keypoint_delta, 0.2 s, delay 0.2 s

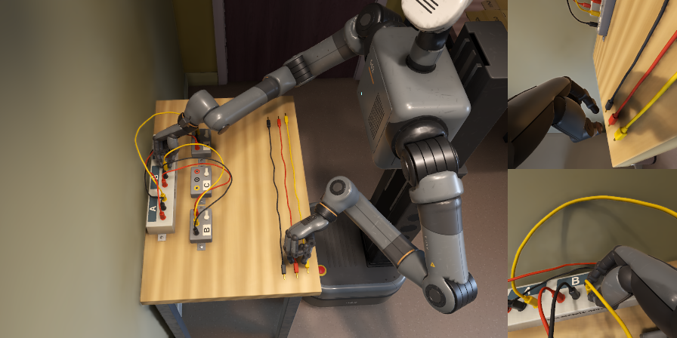R -256 1112 734, -11 74 -66, -91 19 36, 0, tips 8 36 122, 24 52 124, 6 45 64, -14 43 57. L 137 1137 440, -4 71 -71, 97 21 16, 7, tips 17 -30 124, 25 -63 125, 6 -44 75, -13 -41 67. Base. Camera 1187, 1 84 54, 100 -1 0

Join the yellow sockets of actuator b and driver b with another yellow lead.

R498504500502502502502503502t512529488i498475486m500500500r500500499 L498501500496498500504500501t500500500i500500500m500500500r500500500 B500500500
